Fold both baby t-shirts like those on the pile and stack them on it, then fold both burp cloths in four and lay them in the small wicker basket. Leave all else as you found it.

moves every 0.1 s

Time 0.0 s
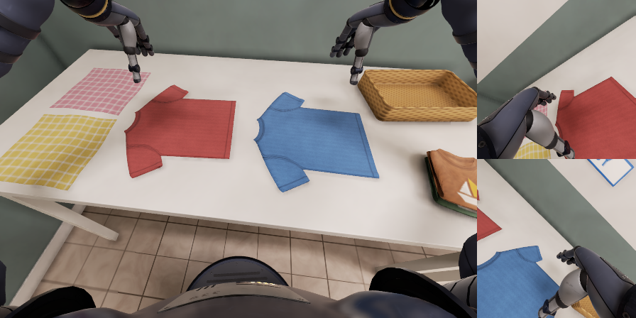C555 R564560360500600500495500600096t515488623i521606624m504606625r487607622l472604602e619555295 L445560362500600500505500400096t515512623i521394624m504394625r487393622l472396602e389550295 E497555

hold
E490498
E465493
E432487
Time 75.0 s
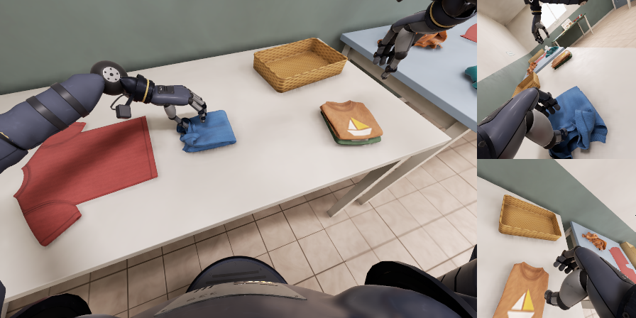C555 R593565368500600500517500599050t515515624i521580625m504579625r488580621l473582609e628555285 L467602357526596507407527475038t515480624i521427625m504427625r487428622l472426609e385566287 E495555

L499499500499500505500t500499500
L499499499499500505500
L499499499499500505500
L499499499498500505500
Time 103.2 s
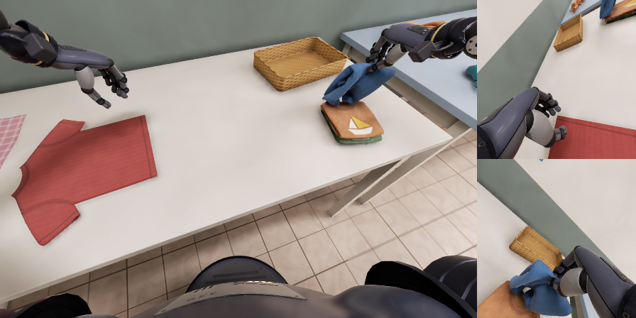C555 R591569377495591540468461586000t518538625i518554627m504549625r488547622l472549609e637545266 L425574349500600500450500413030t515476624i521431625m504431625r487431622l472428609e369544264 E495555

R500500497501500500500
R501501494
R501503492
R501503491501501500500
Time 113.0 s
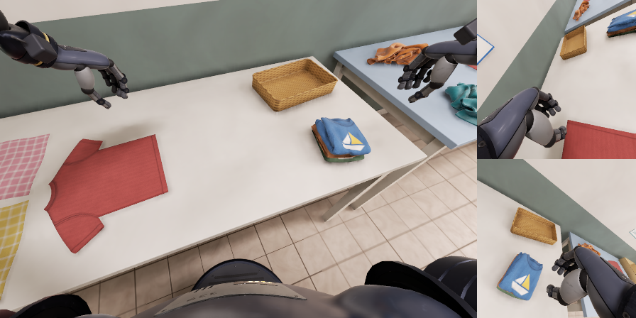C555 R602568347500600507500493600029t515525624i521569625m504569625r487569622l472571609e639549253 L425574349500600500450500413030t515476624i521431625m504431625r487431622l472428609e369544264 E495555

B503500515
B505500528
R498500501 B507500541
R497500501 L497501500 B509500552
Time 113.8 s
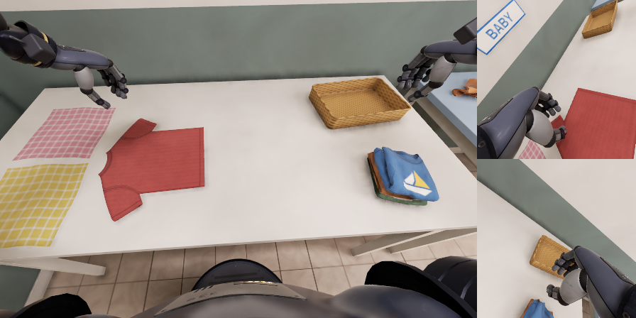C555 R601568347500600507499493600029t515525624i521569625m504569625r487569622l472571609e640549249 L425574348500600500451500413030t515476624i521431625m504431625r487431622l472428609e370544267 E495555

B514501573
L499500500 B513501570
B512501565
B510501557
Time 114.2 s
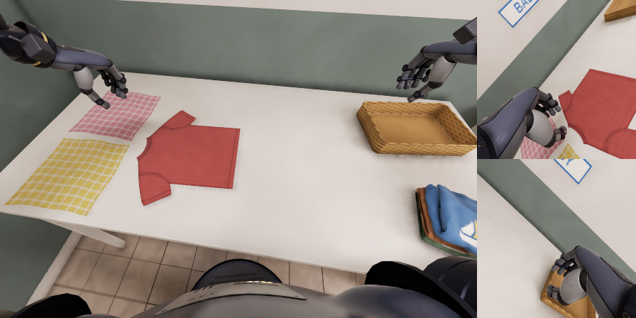C555 R601568347500600507499493600029t515525624i521569625m504569625r487569622l472571609e640549250 L425574348500600500451500413030t515476624i521431625m504431625r487431622l472428609e370544266 E495555

L501499499 B508501547
R501500498 B507500535
L502499500 B505500523
R502500499 B502500511
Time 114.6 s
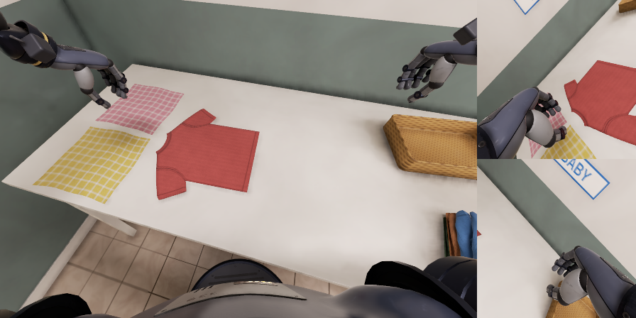C555 R601568347500600507499493600029t515525624i521569625m504569625r487569622l472571609e640549253 L425574348500600500450500413030t515476624i521431625m504431625r487431622l472428609e369544264 E495555

R502500499500501500500 L502499500
hold
hold
R500500500
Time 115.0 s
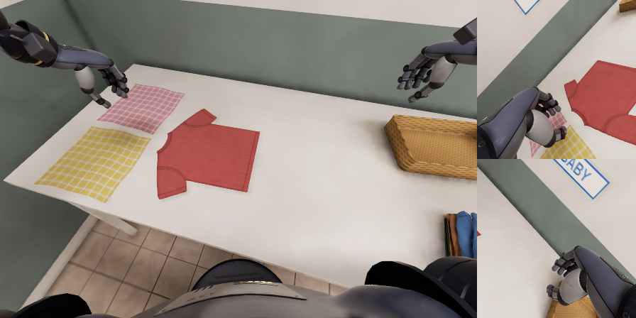C555 R601568347500600507500493600029t515525624i521569625m504569625r487569622l472571609e639549254 L425574349500600500450500413030t515476624i521431625m504431625r487431622l472428609e369544264 E495555

hold
hold
L500500500
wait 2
R492501502t500498500i500502500m500502500r500502500l500502500 L503501505i500499500m500499500r500499500
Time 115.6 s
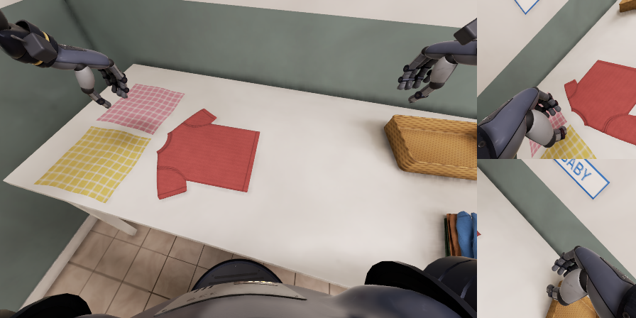C555 R601568347500600507500493600029t515525624i521569625m504569625r487569622l472571609e639549253 L425574349500600500451500413031t515476624i521431625m504431625r487431622l472428609e369544264 E495555

R483502504499501500500 L507503511500499500500
R477503507499502500500i500501500 L510505515500498500500m500499500
R474503508499502500500 L511505517500498500500
R471504508499502500500 L512506519500498500500
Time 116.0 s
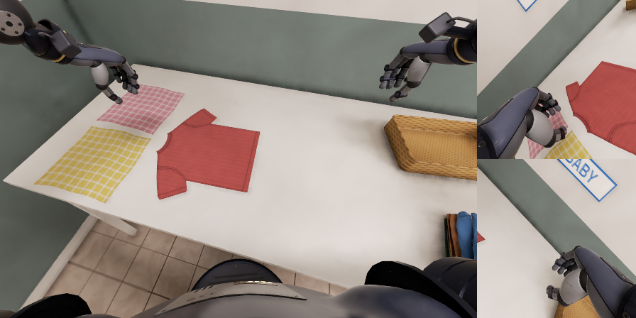C555 R591569350500600505502495600032t515524624i521570625m504571625r487571622l472573609e638546260 L430576356500600499453500412032t515476624i521430625m504430625r487430622l472428609e372544270 E495555

R468506509499502500500 L513507521500498500500
R466509510499502500500 L515509523500497500500
R464510511499502500500 L516511525501497500500
R462512511499503500500 L516513526501497500500
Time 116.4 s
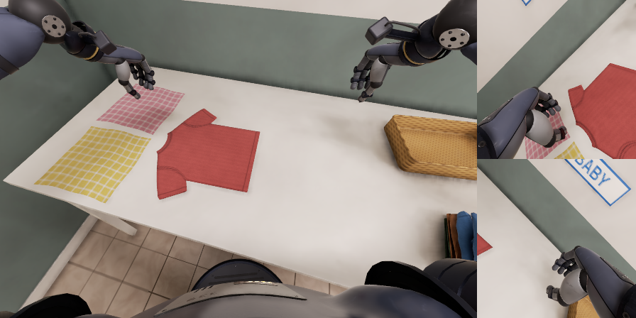C555 R575573354500600504506496600032t515523624i521570625m504571625r487571622l472573609e634543273 L437581366500600499456500410032t515476624i521430625m504430625r487430622l472428609e378545280 E495555

R460514512499503500500e483492535 L516514526500497500500l500499500
R460516512499503500500e480491535 L517516526500497500500e519501524
R460518513499503500500 L518517527501496500500
R461521513499502500500 L517518527501496500500
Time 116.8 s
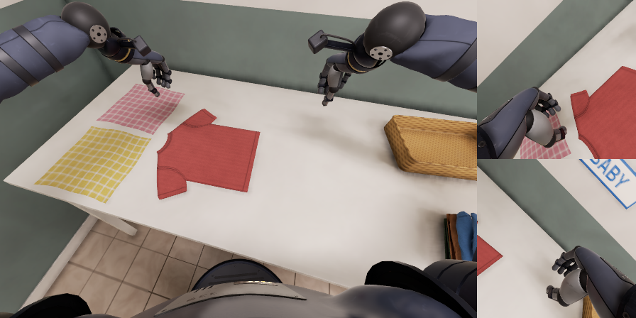C555 R557581360501600502510498599032t515523624i521570625m504571625r487571622l472573609e625540290 L444588378500600499461500408032t515476624i521430625m504430625r487430622l472427609e386546291 E495555

R462523513499502501500 L517521527501497500500
R463524512500503501500 L517522526501497500500
R465525512500503500500 L516522525501496501500
R467526512499503500500 L515522524501496500500
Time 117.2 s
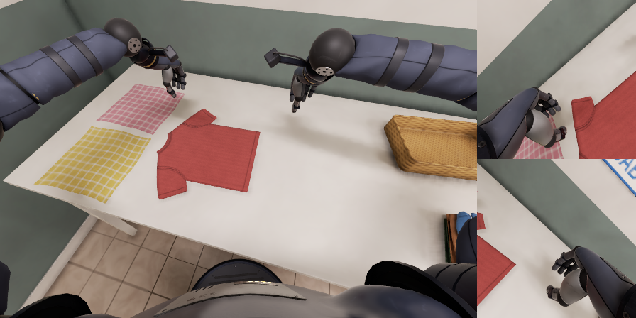C555 R541592365500600500515500599032t515523624i521570625m504571625r487571622l472573609e613542304 L452598390500600500466500406032t515476624i521430625m504430625r487430622l472427609e397550300 E495555

R469526512 L514523523500497500500
R471526511500502500500 L514523521500497500500
R474527511500503500500 L513523520501497500500
R477526510 L511523518501497500500e524507512
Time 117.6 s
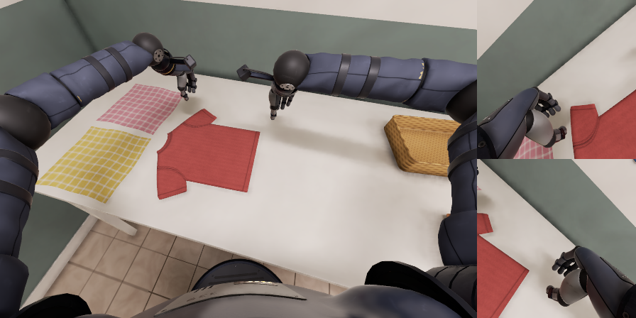C555 R529604371500600499518501598032t515523624i521570625m504571625r487571622l472573609e600547313 L457609400500600499471499404032t515476624i521430625m504430625r487430622l472427609e409556307 E495555

R479526510501502500500e477509513 L510523516501497500500e523509510
R481526509 L510523515501497500500e524512509
R483527508500501501500 L509525513
R486528507500501501500 L507524512500498501500
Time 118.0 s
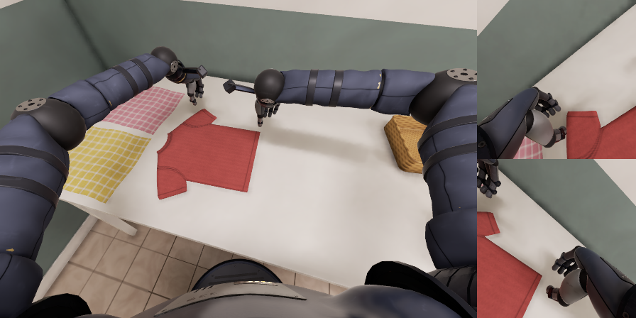C555 R521617375500600499520501598032t515523624i521570625m504571625r487571622l472573609e590552318 L462619406500600499474499403032t515476624i521430625m504430625r487430622l472427609e420560311 E495555

R489527506501501500500 L506523510500497501500
R491525506501501500500 L506519509501498500500
R492522505500501500500 L504517507501499500500
R493519504500501500500 L503515506
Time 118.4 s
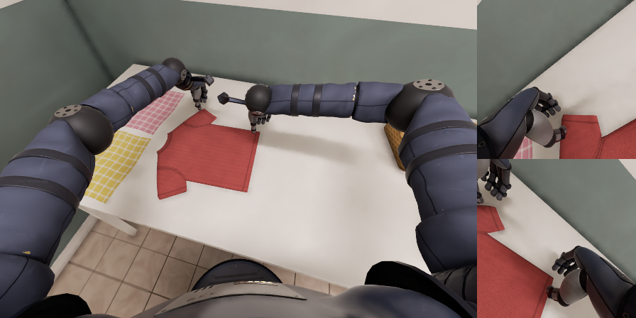C555 R516627377500600500522500598032t515523624i521570625m504571625r487571622l472573609e584558321 L464628410500600499477500403032t515476624i521430625m504430625r487430622l472427609e429566312 E495555

R495515503 L503513505500499500500
R498508502 L502507503
hold
hold
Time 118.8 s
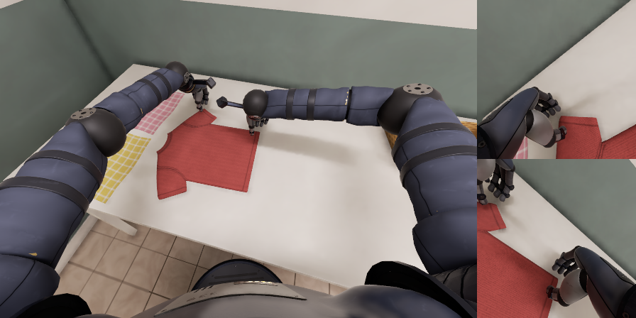C555 R516630378500600500522500598032t515523624i521570625m504571625r487571622l472573609e581561321 L464631411500600499477499403032t515476624i521430625m504430625r487430622l472427609e434568313 E495555

R499500499
hold
hold
R500501500 L500501500
R500503500 L500503499
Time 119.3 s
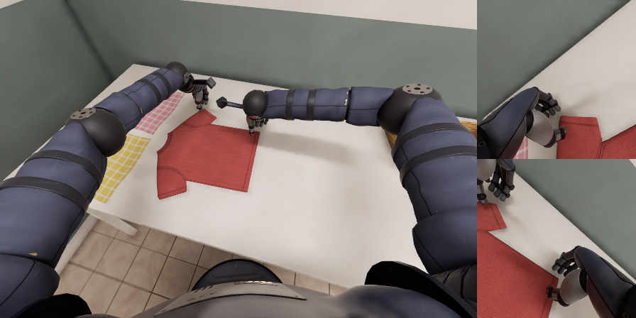C555 R515631378500600500522500598032t515523624i521570625m504571625r487571622l472573609e581561321 L464631411500600500477500403032t515476624i521430625m504430625r487430622l472427609e434568313 E495555

R500504500 L500505499
R500505500 L499505500
R500507501 L500506501
R500507501 L500507500
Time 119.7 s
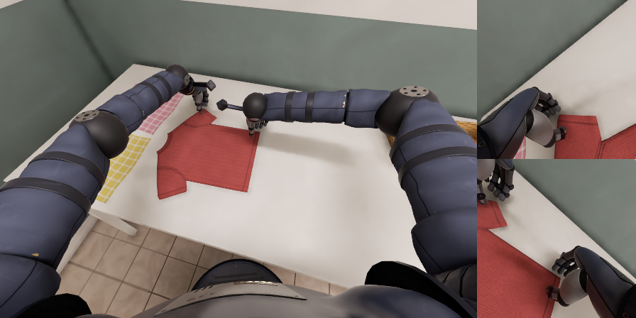C555 R515633378500600500522500598032t515523624i521570625m504571625r487571622l472573609e581562321 L464633411500600499477500403032t515476624i521430625m504430625r487430622l472427609e436569313 E495555

R501506500 L500507500
R501506500 L499506500
R500505500 L500505500
R500504500 L500503500
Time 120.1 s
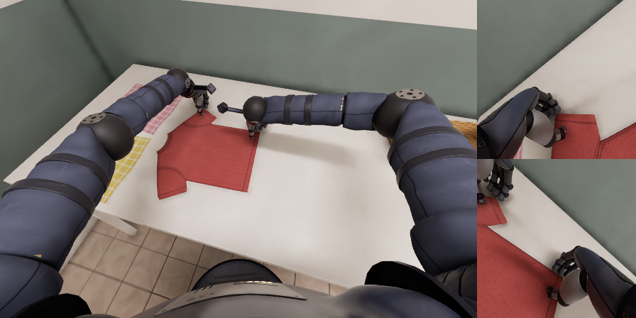C555 R516636378500600500522500598032t515523624i521570625m504571625r487571622l472573609e580563321 L464636411500600499477499403032t515476624i521430625m504430625r487430622l472427609e438570313 E495555

hold
Lt500501501
hold
L500501500
R500501500t500504500i500496500m500496500r500495500l500495500 Lt500497500i500504500m500504500r500505500l500505500
R500501499i500495500m500495500 L499502499t500495500m500505500
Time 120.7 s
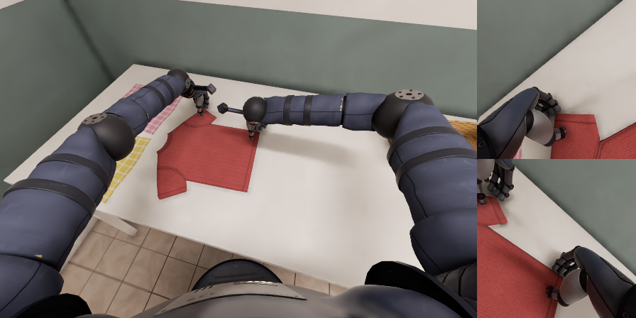C555 R516636378500600500522500598031t515524624i521569625m504570625r487570622l472572609e580564321 L464636411500600499477500403030t515475625i521431625m504431625r487431622l472428609e438571313 E495555

R499501498t500504500i500495500r500494500l500495500 L499502498t500495500i500504500m500505500r500506500l500505500
R500501498t500504500i500495500m500495500r500494500l500495500 L499502498t500495500i500505500m500505500r500506500l500505500
R500501498t500504500i500495500m500495500r500494500l500495500 L499502498t500495500m500505500r500506500l500505500
R500501498t500504500i500494500m500495500r500494500l500495500 L499502498t500495500i500505500m500505500r500506500l500505500
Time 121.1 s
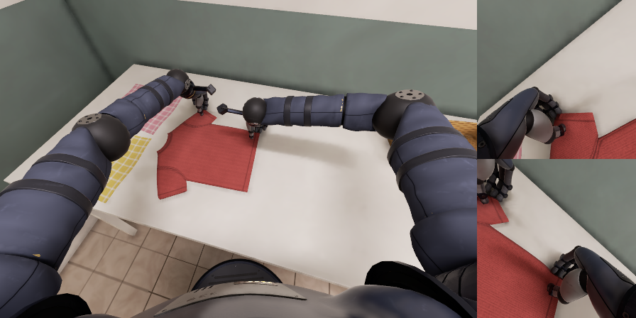C555 R515636377500600500522500598019t515529624i521563626m504563625r487562622l472565609e581564321 L464636410500600499477499403019t515471625i521437625m504437625r487439622l472435609e435571313 E495555

R499502498t500504500i500494500m500495500r500494500l500495500 L499502498t500494500i500505500m500505500r500506500l500505500
R499502498t500504500i500494500m500495500r500494500l500496500 L499502498t500494500i500505500m500505500r500506500l500505500
Rt500504500i500494500m500495500r500494500l500496500 L499503498t500494500i500505500m500505500r500506500l501505500
R500502499t500504500i500494500m500495500r500494500l500496500 L499503498t500493500i500505500m500505500r500506500l501505500
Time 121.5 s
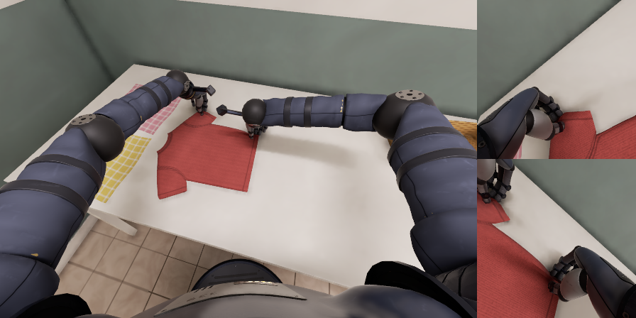C555 R515636377500600500522500598008t515533624i521555626m504557625r487554622l472559609e581564321 L464636409500600500477500403008t515465625i521442626m504444625r487446622l472441609e432571312 E495555

R500502498t500504500i500494499m500495500r500494500l501496500 L499503498t500493499i500505500m500505500r500506500l500505500
R499502498t500505500i500493499m500495500r500495499l501495500 L499503498t500492499i500506500m500505500r501505499l500504500
R499502498t500505500m500495500l500495500 L498503498t501492499i500506499m500506499l500504500
Rt500505500m500494500l500496500 Li500507499m500506500l500505500
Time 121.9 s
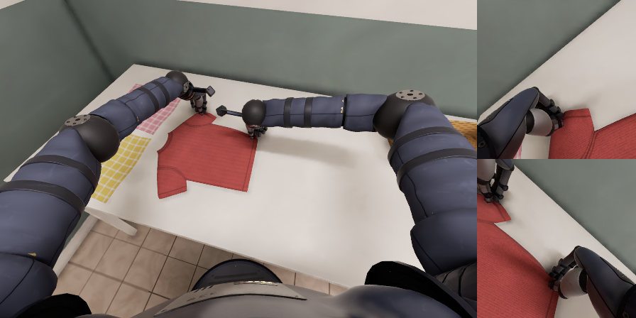C555 R515636376500600500522500597000t515537625i522552626m504552626r487548621l473553609e581564321 L463636408500600500477500403000t515460625i521446626m504449626r488452621l472447609e430571312 E495555

Rt500506499i499498499r500499500l500496500 L499503499t500496499i500505498m500501499r500501500
Rt500509497i499494498m501497498l500497500 Lt501484494i498512496m501504497
Rt502522492i498486495m501494496 Lt503472487i497518493m501508495
Rt503533484i498480491m501490494 Lt505464481i497523490m501510495
